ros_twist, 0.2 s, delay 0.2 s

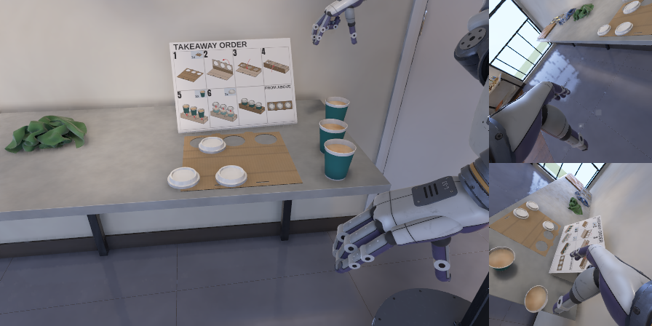R 341 -519 1052, 0 0 -100, 100 0 0, 96, tips 15 -12 123, 23 106 124, 6 106 125, -10 40 66, -21 39 60. L 450 270 952, 1 0 -100, -95 31 -1, 96, tips 15 12 123, 21 -106 124, 4 -106 125, -13 -107 122, -28 -104 102. Base. Camera 640 563 1279, -2 -85 -52, -100 2 0

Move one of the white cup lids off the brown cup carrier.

right_twist: {linear: {x: 0.065, y: 0.040, z: 0.011}, angular: {x: 0.14, y: -0.29, z: 0.25}}
right_gripper: {position: 0.096}
right_thumb: {thumb_x: 0.000, thumb_y: 0.000, thumb_z: 0.000}
right_index: {index_x: 0.000, index_y: 0.000, index_z: 0.000}
right_middle: {middle_x: 0.000, middle_y: 0.000, middle_z: 0.000}
right_ring: {ring_x: 0.000, ring_y: 0.000, ring_z: 0.000}
right_little: {little_x: 0.000, little_y: 0.000, little_z: 0.000}
left_twist: {linear: {x: 0.000, y: 0.000, z: 0.000}, angular: {x: 0.00, y: 0.00, z: 0.00}}
left_gripper: {position: 0.096}
left_thumb: {thumb_x: 0.000, thumb_y: 0.000, thumb_z: 0.000}
left_index: {index_x: 0.000, index_y: 0.000, index_z: 0.000}
left_middle: {middle_x: 0.000, middle_y: 0.000, middle_z: 0.000}
left_ring: {ring_x: 0.000, ring_y: 0.000, ring_z: 0.000}
left_little: {little_x: 0.000, little_y: 0.000, little_z: 0.000}
cmd_vel: {linear: {x: 0.000, y: 0.000}, angular: {z: 0.00}}
